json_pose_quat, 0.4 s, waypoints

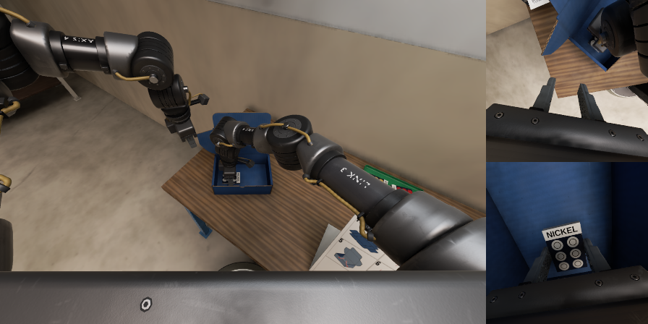R 540 52 18, 0 0 -100, -100 -1 0, 54. L 552 181 255, 17 0 -98, -89 -43 -16, 39. Base. Head 0 54. Camera 123 0 712, 59 0 -81, 0 -100 0
{"right": {"position": [0.540, 0.052, 0.018], "rotation": [0.002, -0.711, 0.703, 0.000], "gripper": 0.054}, "left": {"position": [0.552, 0.181, 0.255], "rotation": [0.047, -0.843, 0.530, -0.073], "gripper": 0.039}, "base": [0.000, 0.000, 0.000], "head": [-0.001, 0.944]}

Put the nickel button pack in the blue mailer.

{"right": {"position": [0.540, 0.052, 0.019], "gripper": 0.065}, "head": [-0.004, 0.944]}
